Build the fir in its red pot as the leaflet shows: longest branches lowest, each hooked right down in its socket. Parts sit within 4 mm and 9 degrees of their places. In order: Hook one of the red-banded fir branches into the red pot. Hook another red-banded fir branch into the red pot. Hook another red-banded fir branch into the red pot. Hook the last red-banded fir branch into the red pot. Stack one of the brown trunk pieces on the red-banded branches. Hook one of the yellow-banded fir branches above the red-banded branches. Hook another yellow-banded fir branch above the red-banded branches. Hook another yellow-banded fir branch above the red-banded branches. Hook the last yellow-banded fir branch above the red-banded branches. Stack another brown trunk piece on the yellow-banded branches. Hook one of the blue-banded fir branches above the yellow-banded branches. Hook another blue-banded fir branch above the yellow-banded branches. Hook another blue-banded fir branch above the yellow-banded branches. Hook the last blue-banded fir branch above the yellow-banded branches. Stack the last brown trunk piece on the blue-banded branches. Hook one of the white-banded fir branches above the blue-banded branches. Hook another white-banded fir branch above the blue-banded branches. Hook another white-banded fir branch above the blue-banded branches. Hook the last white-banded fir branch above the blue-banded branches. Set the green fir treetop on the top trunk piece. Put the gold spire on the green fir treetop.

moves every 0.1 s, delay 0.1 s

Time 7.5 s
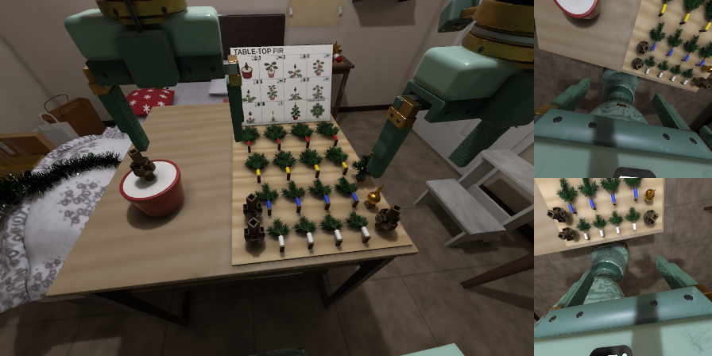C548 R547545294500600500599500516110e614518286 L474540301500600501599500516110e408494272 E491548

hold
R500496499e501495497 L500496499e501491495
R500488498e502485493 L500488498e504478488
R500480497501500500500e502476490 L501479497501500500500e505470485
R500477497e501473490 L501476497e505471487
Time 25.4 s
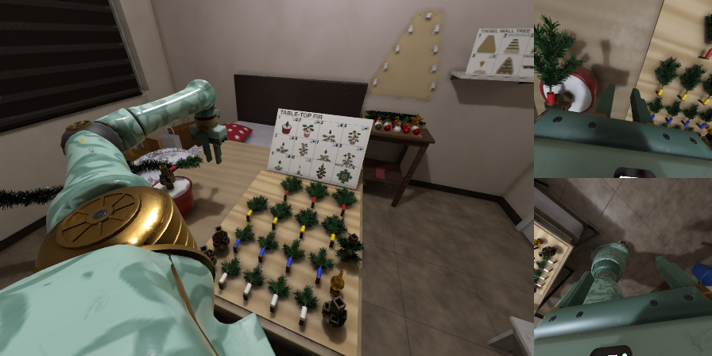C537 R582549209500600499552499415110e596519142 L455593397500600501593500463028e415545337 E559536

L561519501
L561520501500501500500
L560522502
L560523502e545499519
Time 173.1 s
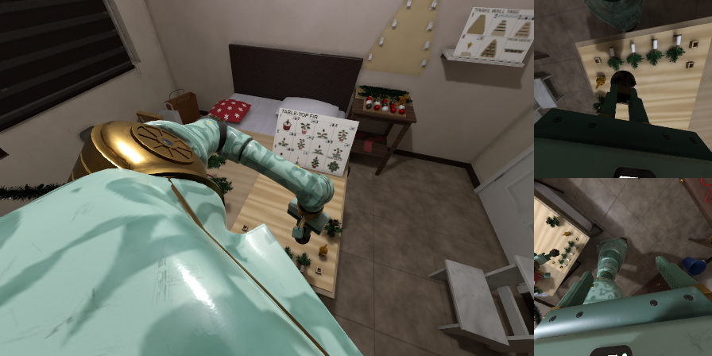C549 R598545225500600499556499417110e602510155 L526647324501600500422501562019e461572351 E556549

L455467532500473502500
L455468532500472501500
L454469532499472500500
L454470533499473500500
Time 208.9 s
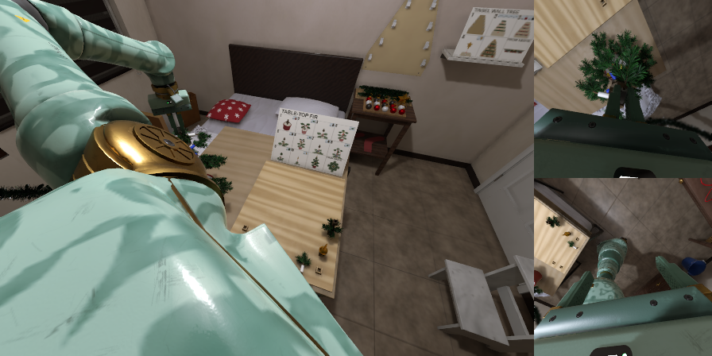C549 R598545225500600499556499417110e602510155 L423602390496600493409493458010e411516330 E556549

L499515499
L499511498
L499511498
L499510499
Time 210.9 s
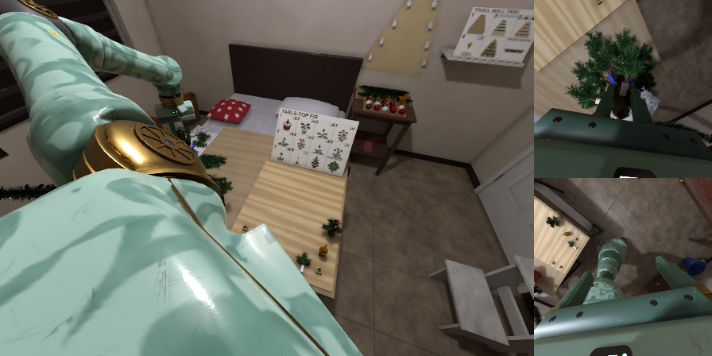C549 R598545225500600499555499417110e602510155 L423609390494599489410490458028e413520334 E556549

L515467488500495500500
L527474479500491500500
L538490470499485500500
L545505465499479501500
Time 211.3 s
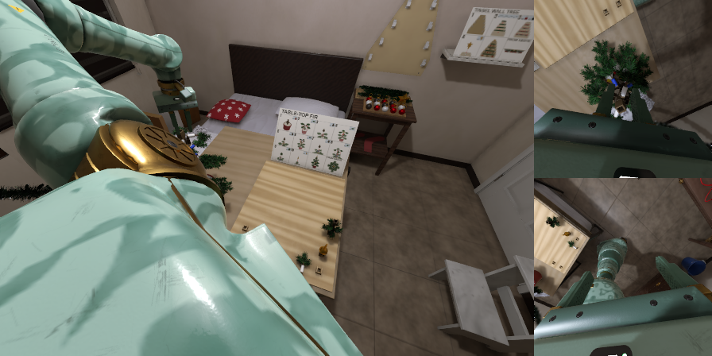C549 R598545225500600499556499417110e602510155 L431597384495599490415490449028e412512329 E556549

L547518464499475501500
L546525464499473501500
L545529464499472501500
L544531465499472501500
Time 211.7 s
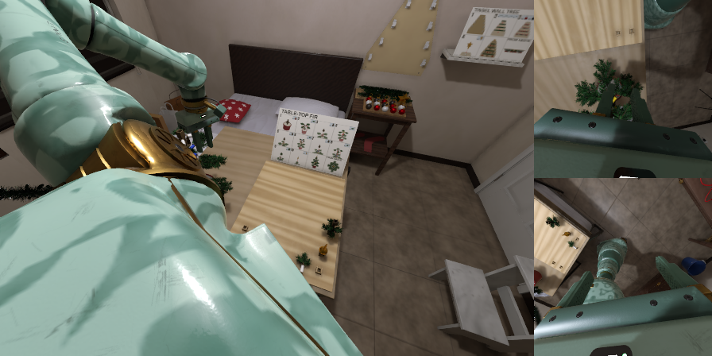C549 R598545225500600499555499417110e602510155 L450605369497599488439488422028e416507330 E556549

L543533467499473501500
L542534467500473501500
L541535468500473501500
L540535468500473501500e509540521
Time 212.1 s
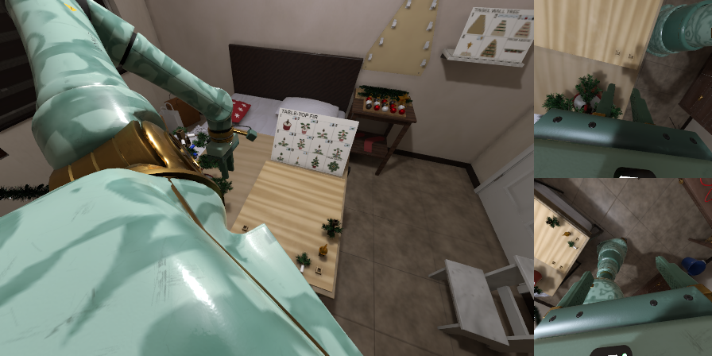C549 R598545225500600499556499417110e602510155 L469619355499599488475488404028e422512339 E556549

L540536469501473501500
L540537470501472501500
L539538470501472502500
L539538471501472502500
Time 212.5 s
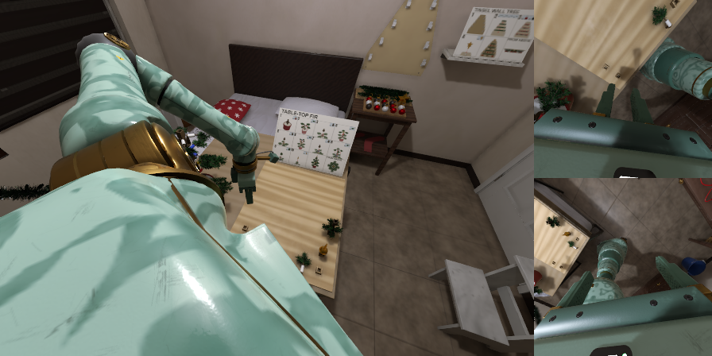C549 R598545225500600499555499417110e602510155 L486636342502599489515489402028e427533347 E556549

L538538472502473502500
L538539472502473502500
L538539472502473502500
L537540471502472502500
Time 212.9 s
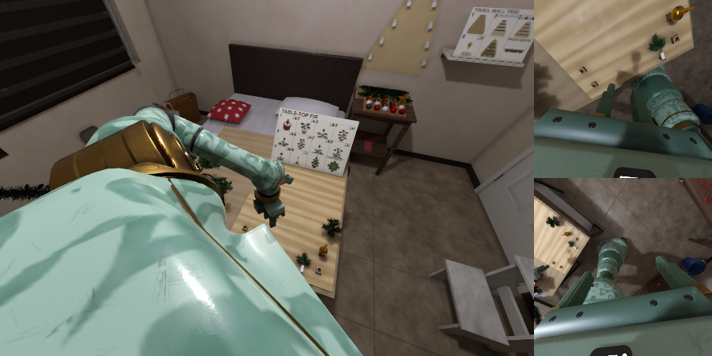C549 R598545225500600499555499417110e602510155 L503653330503600493552492415028e435565346 E556549

L536541472502472502500
L535542473502473502500
L535542474503474502500
L533541474503475502500
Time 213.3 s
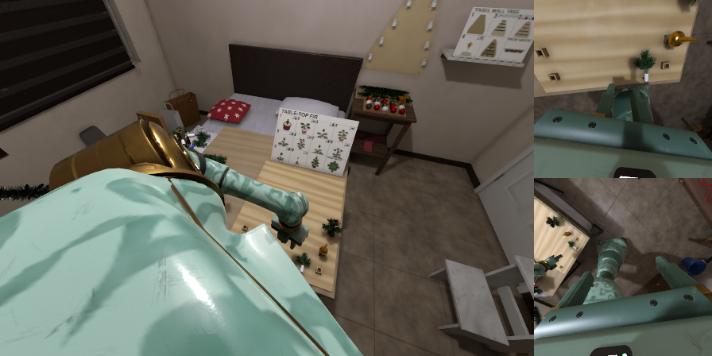C549 R598545225500600499555499417110e602510155 L518671319502600497582496443028e449590337 E556549

L528536478502481502500
L523531482501487501500
L515523489501493500500
L507516494
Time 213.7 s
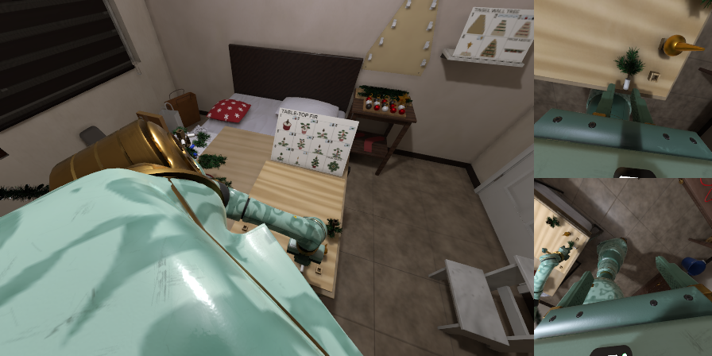C549 R598545225500600499555499417110e602510155 L530685310500600499594500465028e463604324 E556549

L502508498
hold
hold
hold
L499506500500499500500
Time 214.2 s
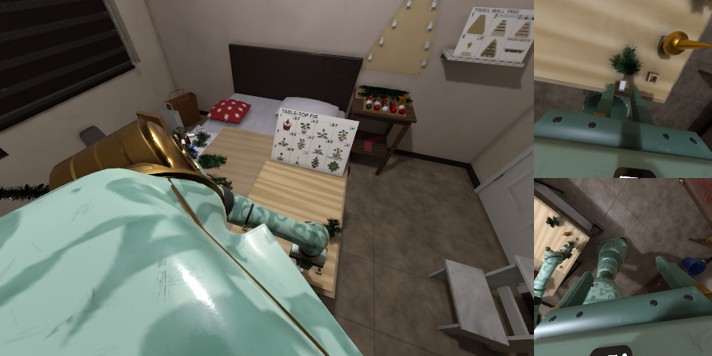C549 R598545225500600499556499417110e602510155 L531688309500600500594500466028e466606321 E556549

L499512500
L500517500500499500500
L500518500
L500515499
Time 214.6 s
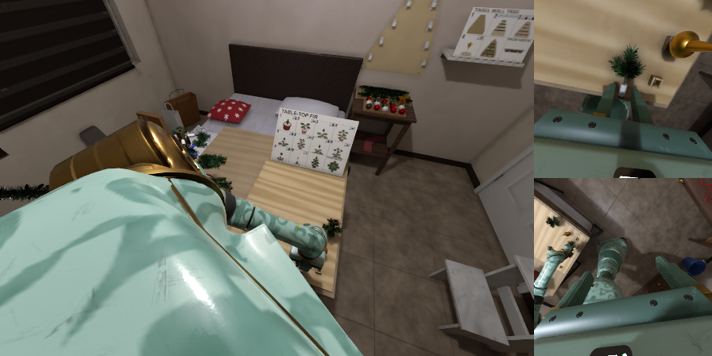C549 R598545225500600499555499417110e602510155 L531694309500600500594500467028e467607319 E556549

L500511500
L500506500
hold
hold
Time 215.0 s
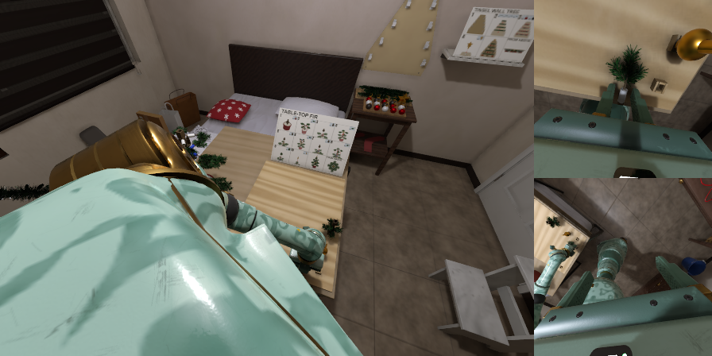C549 R598545225500600499555499417110e602510155 L531698309500600500594500467028e469608317 E556549

L499500500500500500471
hold
hold
hold
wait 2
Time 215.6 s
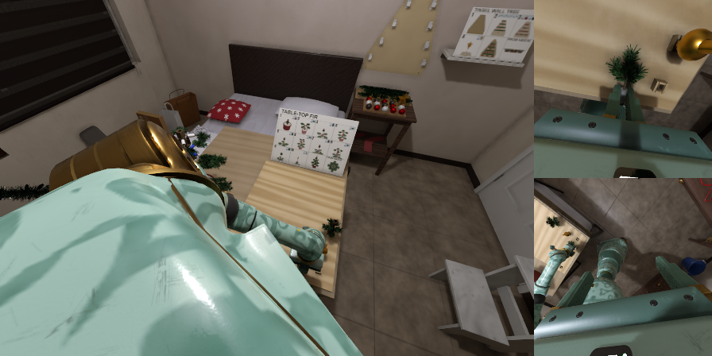C549 R598545225500600499556499417110e602510155 L531698309500600500594500467010e469608317 E556549

L500492500
L499482501
L496469506500498500500e488490516
L492458513500496500500
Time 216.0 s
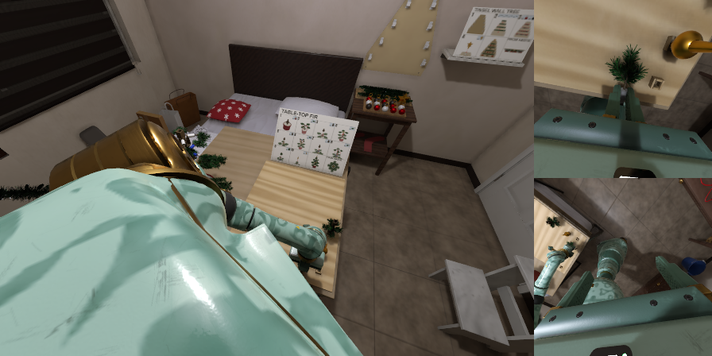C549 R598545225500600499556499417110e602510155 L531693309500600500595500467010e467607318 E556549

L488451520499493501500
L483449526499489501500
L480450531500484501500
L477451533500480501500
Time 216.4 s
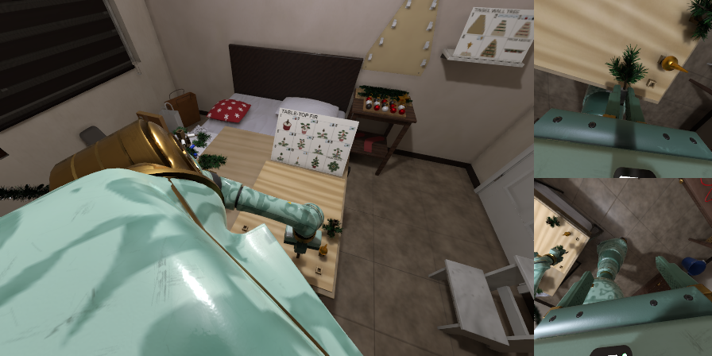C549 R598545225500600499556499417110e602510155 L525672318501600500598499480010e458600329 E556549

L476452534499478501500
L475453534499478501500
L473455535500478502500
L471455535500477501500
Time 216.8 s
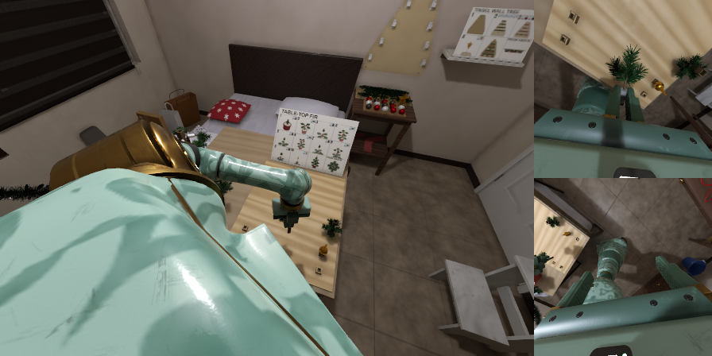C549 R598545225500600499556499417110e602510155 L515652333500600500599500512010e446586339 E556549

L469456535499477501500
L468457534499477501500
L467457533500477501500
L466457533500477501500
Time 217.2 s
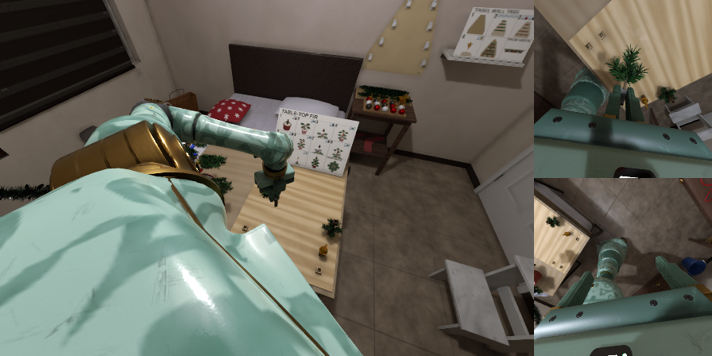C549 R598545225500600499556499417110e602510155 L502634347500600500590500544010e434563347 E556549

L465458533500477501500
L464459533500477500500e492414490
L461460531500477500500
L459461531500477500500
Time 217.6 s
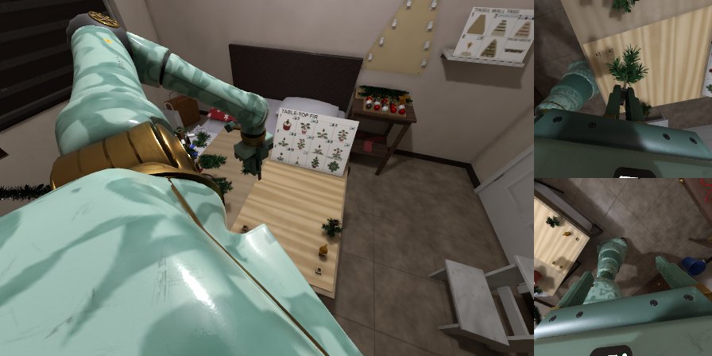C549 R598545225500600499555499417110e602509155 L487616361499600500570500572010e428527347 E556549

L458462530500478501500
L457464529500478501500
L455466527500478501500e489474476
L453467526500477501500e489480478
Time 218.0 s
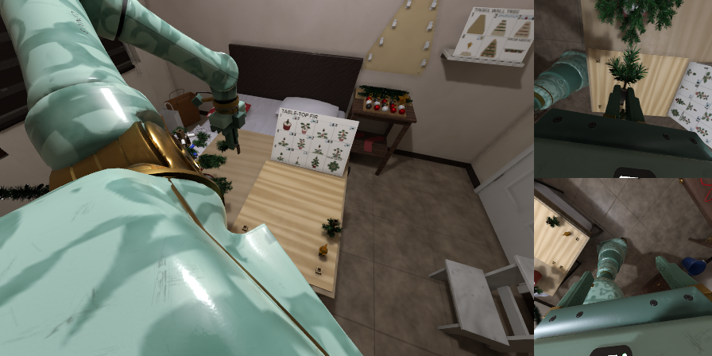C549 R598545225500600499555499417110e602510155 L469600373499600500542500591010e425504336 E556549

L451468525500477501500e491484480
L449471524500478501500
L447474523500478501500
L446478521500478501500
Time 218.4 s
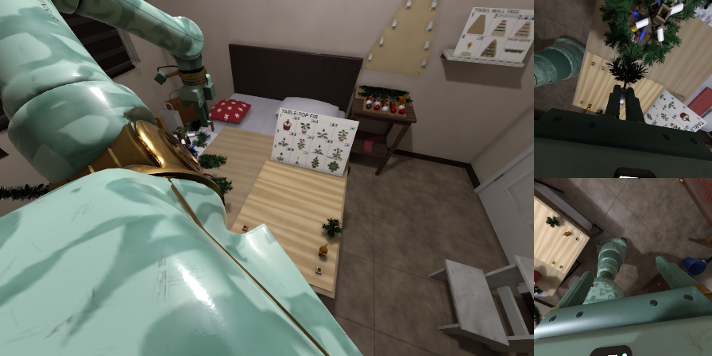C549 R598545225500600499556499417110e602510155 L447586384499600500510500600010e420497327 E556549

L443484519501478501500
L442491518501478501500e487512497
L444505516501479501500e486520502
L449520512500480501500e488525507
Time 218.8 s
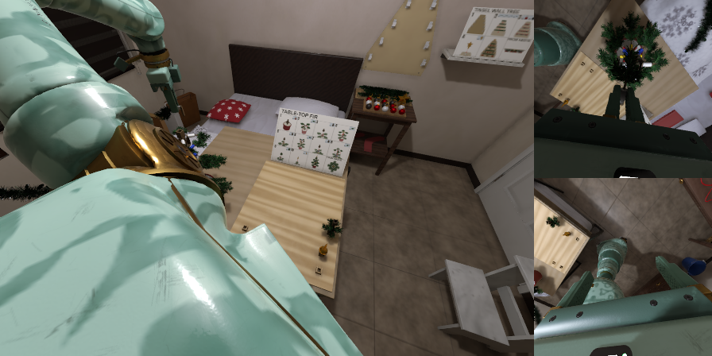C549 R598545225500600500556499417110e602510155 L423581392499600500477500597010e417498324 E556549

L464530508500485501500e490526508
L480534505500491501500e493524508
L492530502501496501500
L499521500
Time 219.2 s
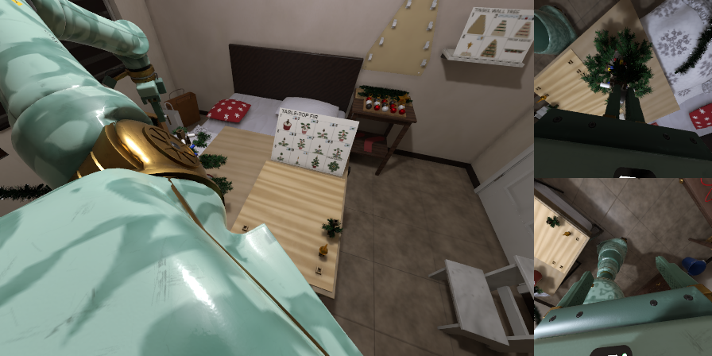C549 R598545225500600499556499417110e603510154 L410593394499600500458500591010e413509327 E556549

L501511499500500501500
hold
L500500500500500500500
hold
L500501499
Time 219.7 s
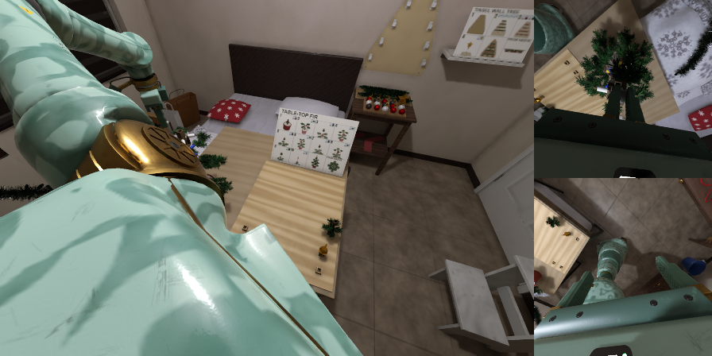C549 R598545225500600499555499417110e602510155 L409597395498600500458499591010e412511329 E556549

L502507498500500501500
L503513497499500503500
L503520496499500503500
L502523497499500502500
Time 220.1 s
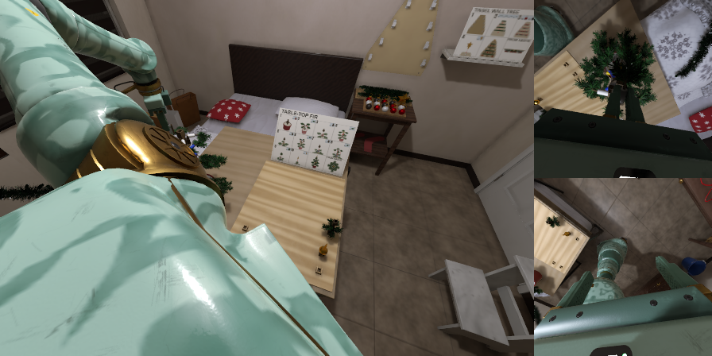C549 R598545225500600499556499417110e602510155 L410601394495600499458499591010e413512330 E556549

L501520498
L499514499500500501500
L499512499
L499511499
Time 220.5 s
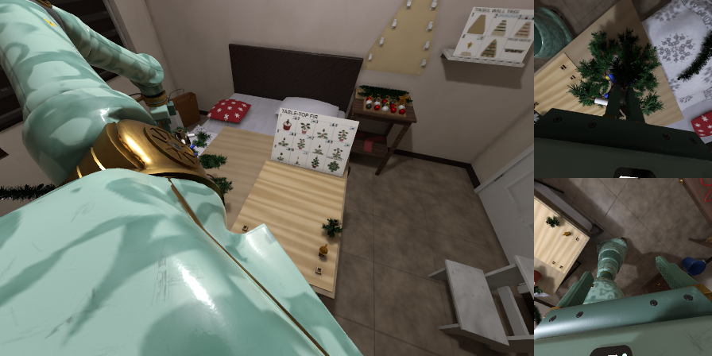C549 R598545225500600499556499417110e602510155 L410609393494600499458499591010e414515332 E556549

L500510500
L500508500
hold
hold
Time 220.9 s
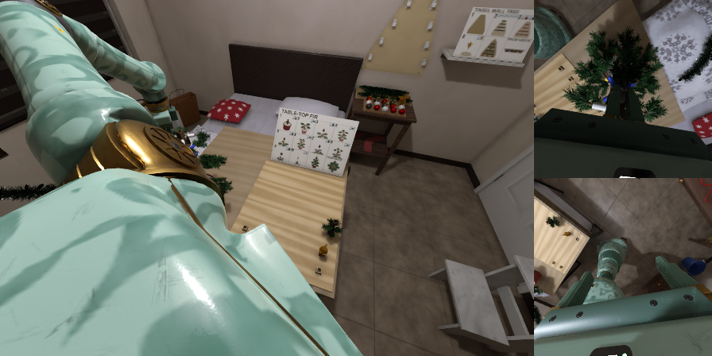C549 R598545225500600499556499417110e602510155 L410613393494600499458499591010e414518334 E556549

L500500500
hold
L500500500500500500518
hold
hold
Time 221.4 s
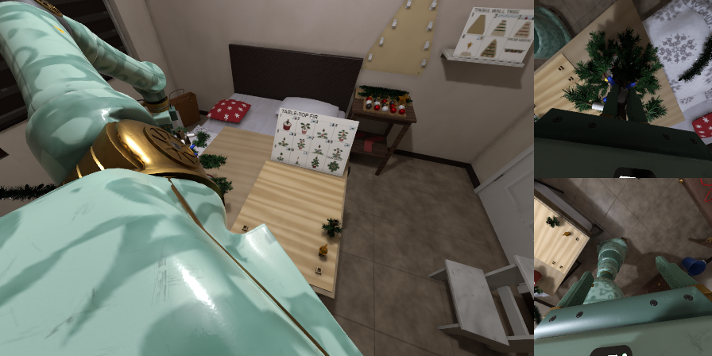C549 R598545225500600499555499417110e602510155 L410613393494600499458498591028e414518334 E556549

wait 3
L500498500
L500494500
L501487500
L504478498
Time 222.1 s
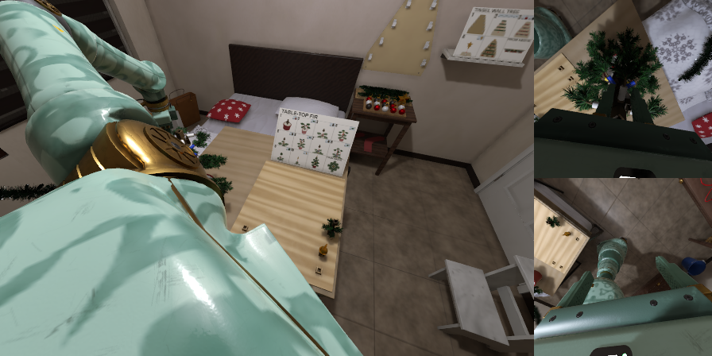C549 R598545225500600499556499417110e602510155 L410612393494600499458498591028e414517334 E556549

L510470497500501500500
L525472492500504500500
L543480486499509500500
L555492483499515500500
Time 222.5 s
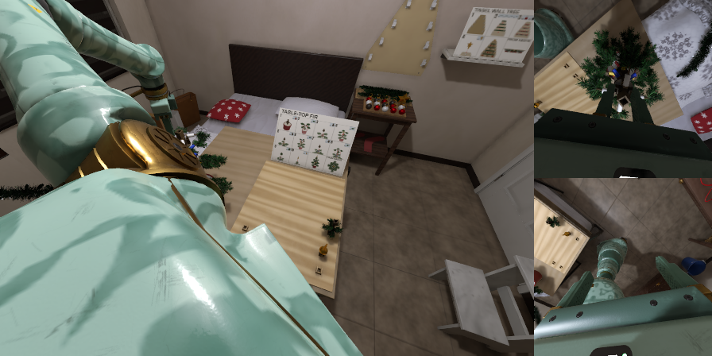C549 R598545225500600499556499417110e602510155 L416602392494600499460498592028e414510330 E556549

L560502482499520500507e505495502
L561510481499523500500
L561514481499525499500
L561517481499525499500
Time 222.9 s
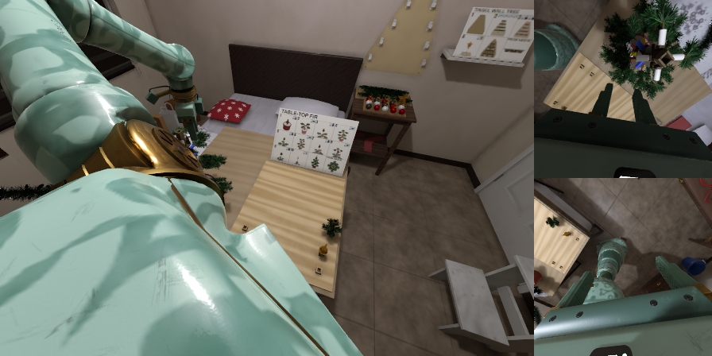C549 R598545225500600499556499417110e602510155 L440601384492600500487499599035e417506331 E556549

L560519481499525499500
L559521482499526499500e510532523
L559522482499526499500
L559522482499526499500
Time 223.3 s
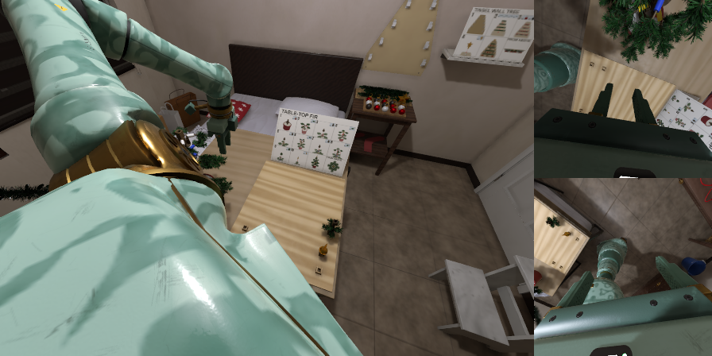C549 R598545225500600499556499417110e602510155 L466610377493600501525500597035e422515339 E556549

L557524482499525499500
L557525483499525499500
L557526483499525499500
L557526483500526499500
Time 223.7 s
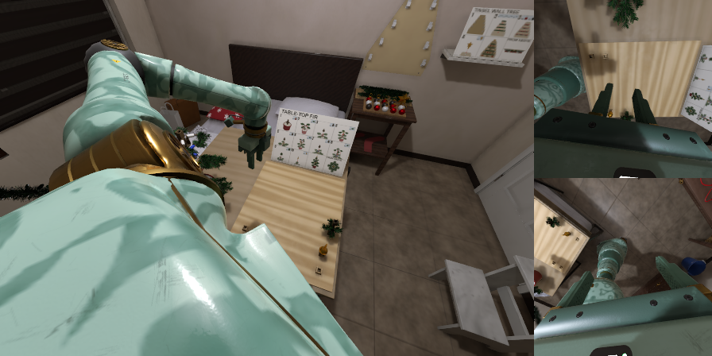C549 R598545225500600499556499417110e602510155 L491620369494600502559502581035e429541349 E556549

L557527483500526499500
L557528483500526499500
L556529483500526499500
L555531482499526499500
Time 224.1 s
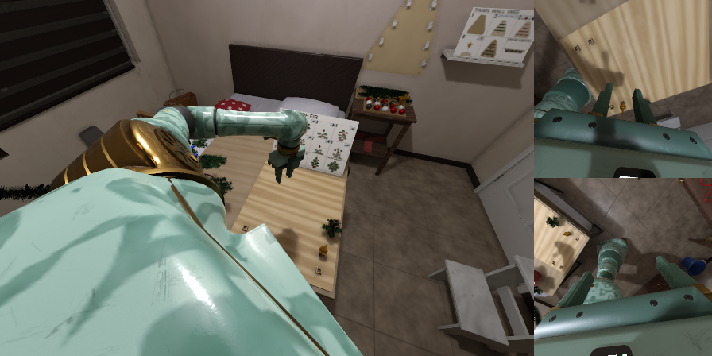C549 R598545225500600499556499417110e602510155 L516632362496600502585502553035e447569350 E556549

L554532483499525499500
L554533484500525498500
L553534484500526498500
L552536484500526498500
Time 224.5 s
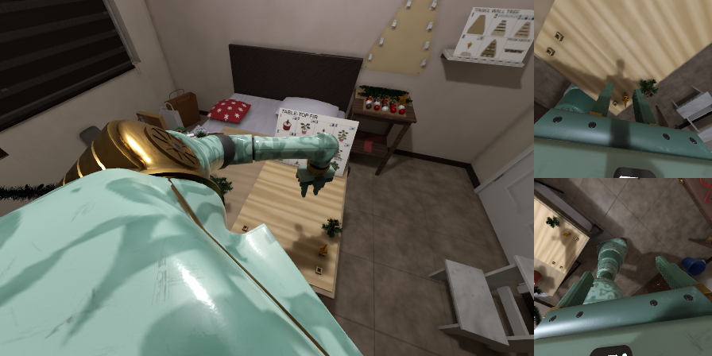C549 R598545225500600499556499417110e602510155 L539646355497600501598502518035e470585344 E556549

L550537485499525498500
L543537487500521498500
L534535490501515498500
L522529494501508498500
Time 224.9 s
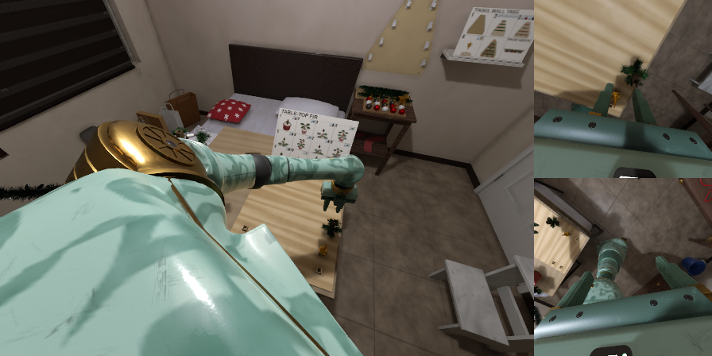C549 R598545225500600499556499417110e602510155 L560662349498600499598502482035e492591333 E556549

L511521498501504498500
L503512501
hold
L499501502
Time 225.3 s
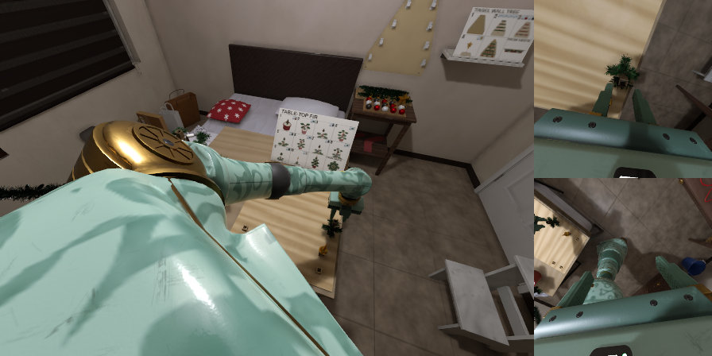C549 R598545225500600499556499417110e602510155 L567671347500600500596500473035e502592327 E556549

hold
hold
L500504500
L500511501
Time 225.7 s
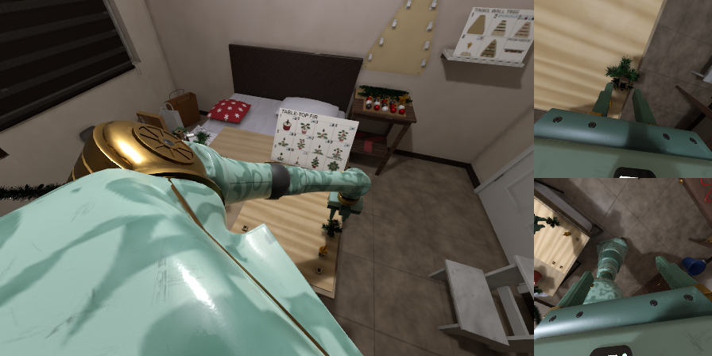C549 R598545225500600499556499417110e602510155 L567672347500600500596500474035e502592327 E556549

L501516501
L500518501
L501517500
L501514500
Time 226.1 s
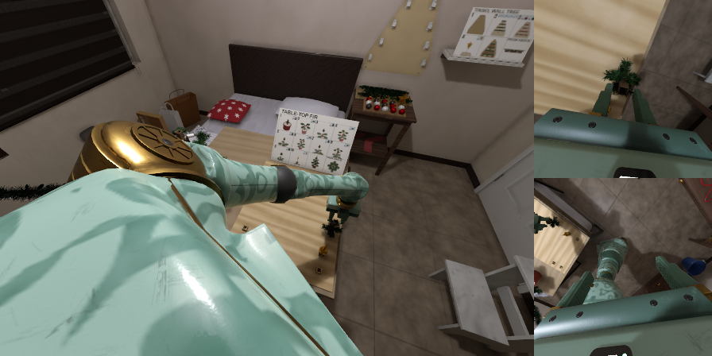C549 R598545225500600499555499417110e602510155 L567678347500600500596500474035e506591323 E556549

L500508500
L499503500
hold
L500500500500500500465
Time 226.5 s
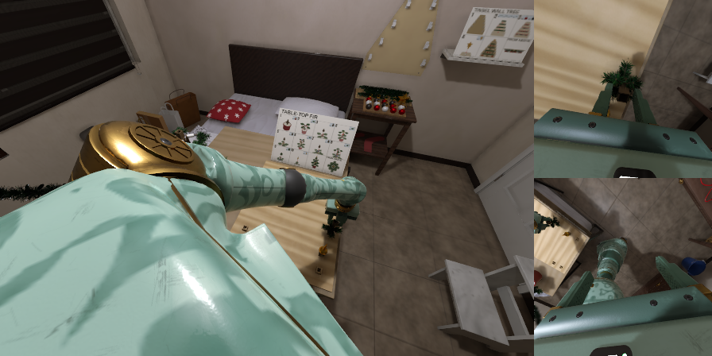C549 R598545225500600499556499417110e602510155 L567682347500600500596500474035e510590320 E556549

hold
hold
hold
hold
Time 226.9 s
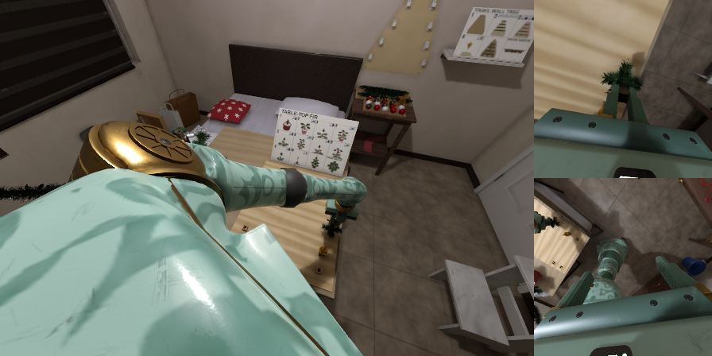C549 R598545225500600499556499417110e602510155 L567682347500600500596500474016e511590320 E556549

hold
L500491500
L499482500
L493473501
L485466504499501499500e462503527
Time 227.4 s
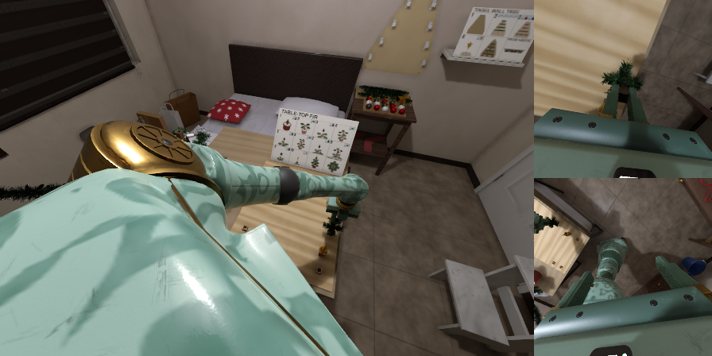C549 R598545225500600499556499417110e602510155 L567677347500600500596500474016e507591323 E556549

L471460509499505500500e453498532
L459457513499510501500
L452457516499514501500
L450459516499517501500
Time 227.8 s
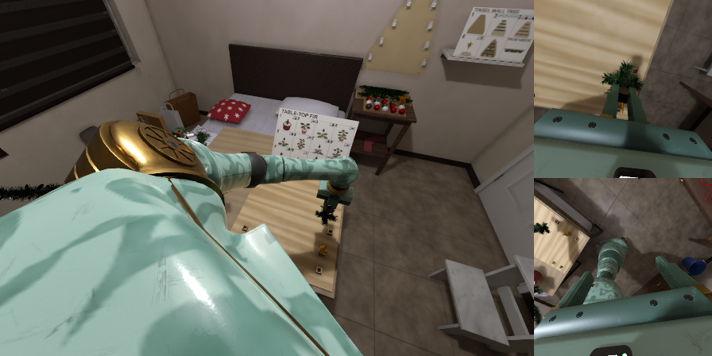C549 R598545225500600499555499417110e602510155 L554660352501600501593499464016e487591335 E556549

L449460516500519501500
L448461517500520501500
L447462518499521501500
L447462518499521501500
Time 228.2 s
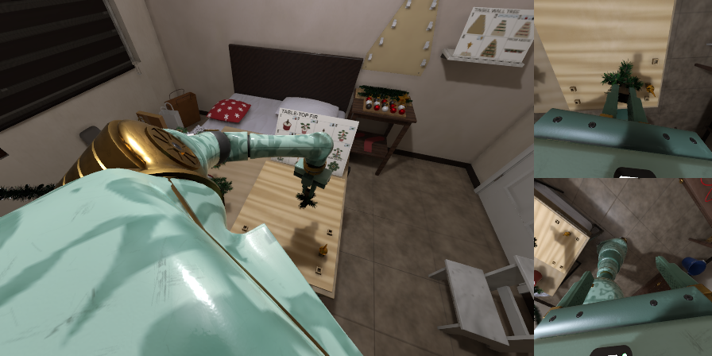C549 R598545225500600499555499417110e602510155 L533642359501600501580500440016e464581346 E556549

L447463517500520501500
L447464517500520501500
L446464518499520501500
L446464519499520500500
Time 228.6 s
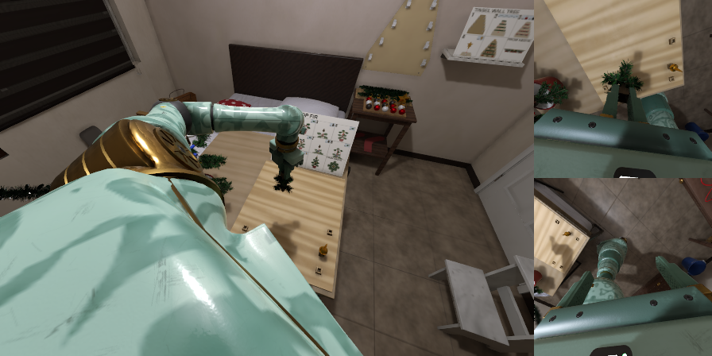C549 R598545225500600499556499417110e602510155 L510627366500600500558500419016e443564350 E556549

L446464519500520500500
L446464518500520500500
L446464518500520500500e479428481
L446464519500520500500
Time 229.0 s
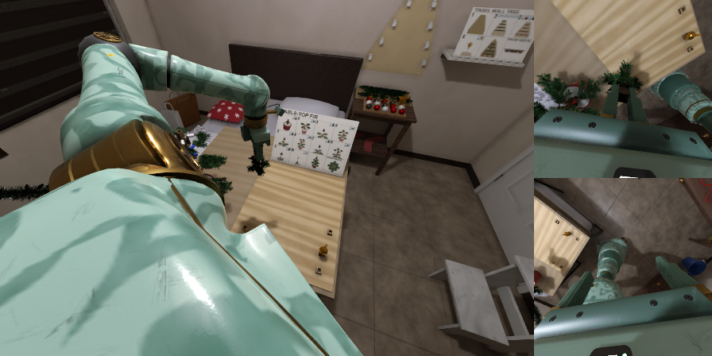C549 R598545225500600499555499417110e602510154 L488612374500600500532500405016e427533347 E556549

L445465520501520500500
L445466520501520500500
L445466520500520501500
L445467519500520501500
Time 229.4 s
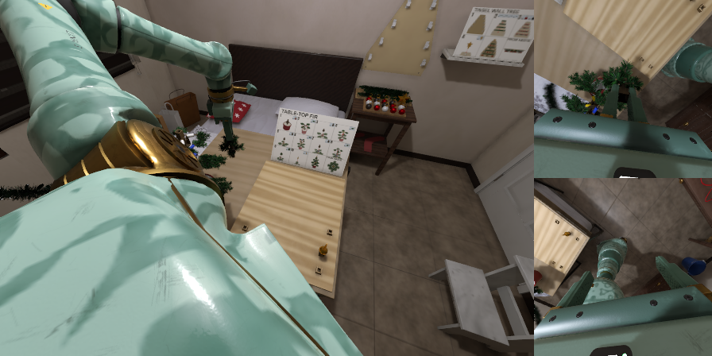C549 R598545225500600499555499417110e602510155 L465597382501600500503500400016e419513336 E556549

L445468520501519500500
L446470519501519500500
L450474517500515501500
L457480514500510501500
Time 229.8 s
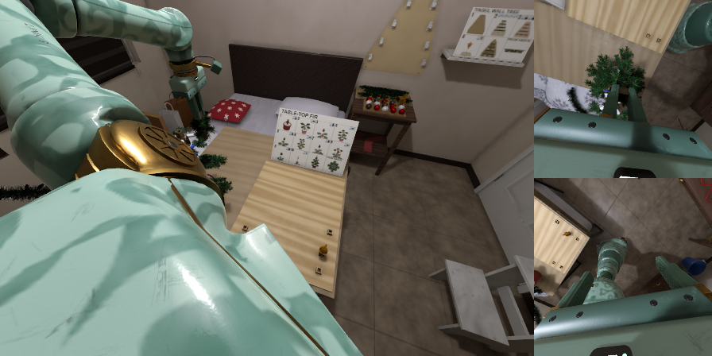C549 R598545225500600500556499417110e602510155 L442584389501600500475500403016e412509327 E556549

L470488511501506501500
L482495507
L492498503
hold
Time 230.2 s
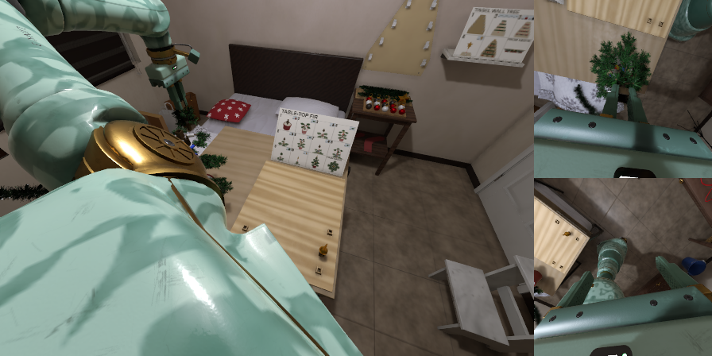C549 R598545225500600499555499417110e602510155 L430579393500600500468500405016e410509325 E556549

L499500500
hold
L499500500
L494500502
